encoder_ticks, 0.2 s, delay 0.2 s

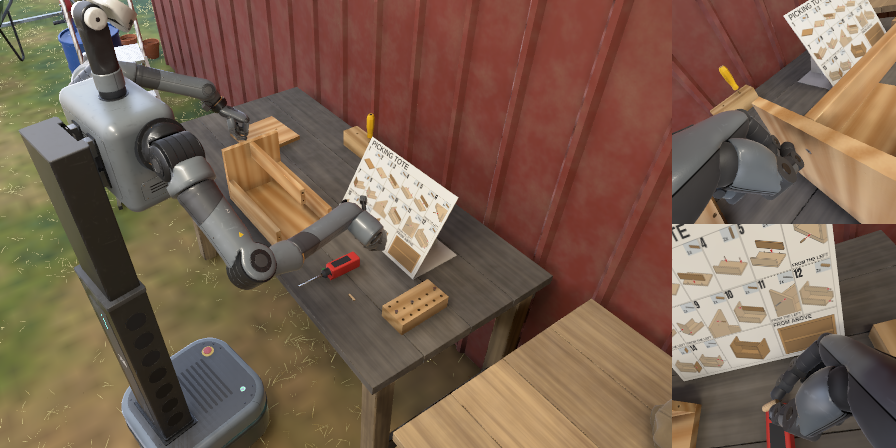R joints -4 49 -8 95 69 -52 52, 522 -358 938, 3 77 -64, 77 -42 -47, 0, tips 17 36 123, 24 55 124, 6 45 65, -13 42 57. L joints 33 74 -56 96 102 -35 -17, 553 296 974, -14 -21 -97, -83 55 0, 0, tips 38 -64 102, 25 -43 66, 6 -40 65, -13 -37 59. Torso joints 835. Base. Camera -360 -1198 2048, 51 55 -66, 72 -69 -1
2006,2601,1955,3126,2833,1461,2643,0,17,36,123,24,55,124,6,45,65,-13,42,57,2428,2888,1416,3140,3206,1652,1855,0,38,-64,102,25,-43,66,6,-40,65,-13,-37,59,835,0,0,2048

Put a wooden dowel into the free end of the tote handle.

1963,2530,1966,3207,2906,1461,2734,0,18,41,122,24,51,123,6,44,67,-13,42,59,2429,2887,1414,3141,3200,1656,1859,0,37,-65,102,25,-42,66,6,-40,65,-13,-37,60,835,0,0,2048
